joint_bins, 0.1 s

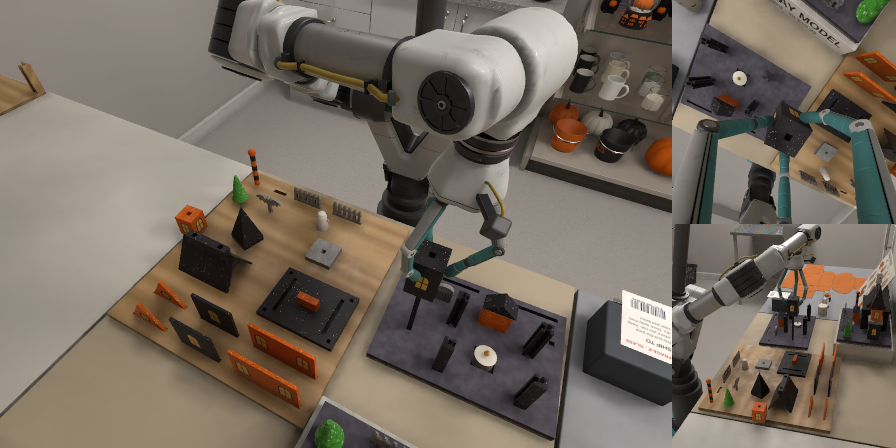R joints 139 -2 -93 67 -58 101 -21, 497 170 207, 0 -4 -100, 3 -100 4, 43, tips 0 -22 198, 26 16 199, -27 16 199. Torso joints 167. Base. Camera 859 198 651, -60 -30 -74, -46 89 1

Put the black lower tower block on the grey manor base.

125 129 127 133 126 124 131 41 128 128 128 128 128 128 127 128 129 128 128 128 128
